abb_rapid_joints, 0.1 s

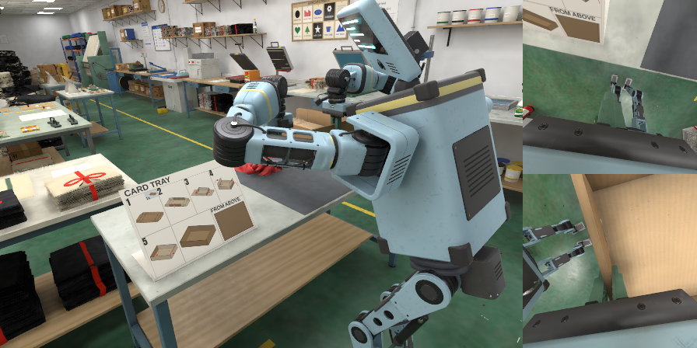R joints 125 26 -84 112 -73 96 4, 389 -70 1113, 0 0 -100, 99 -11 0, 9. L joints 124 58 -79 123 111 -105 67, 372 256 1122, -4 -1 -100, -1 -100 1, 0. Torso joints 456. Base. Camera -380 927 1474, 72 -57 -40, -64 -77 -5
T_ROB_R: MoveAbsJ [125.3,26.4,-83.9,112.1,-72.6,96.5,4.0], vmax, fine, tool0;
T_ROB_R: g_MoveTo 8.8;
T_ROB_L: MoveAbsJ [123.7,58.3,-79.5,122.6,110.7,-104.6,67.5], vmax, fine, tool0;
T_ROB_L: g_MoveTo 0.0;
Set_torso [456.3];
Set_base [0.0,0.0,0.0];

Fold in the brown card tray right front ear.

T_ROB_R: MoveAbsJ [120.8,27.1,-87.9,111.5,-79.4,92.7,7.7], vmax, fine, tool0;
T_ROB_R: g_MoveTo 0.1;
T_ROB_L: MoveAbsJ [121.7,58.6,-80.2,126.4,108.4,-101.8,70.5], vmax, fine, tool0;
Set_base [0.0,-0.1,0.0];
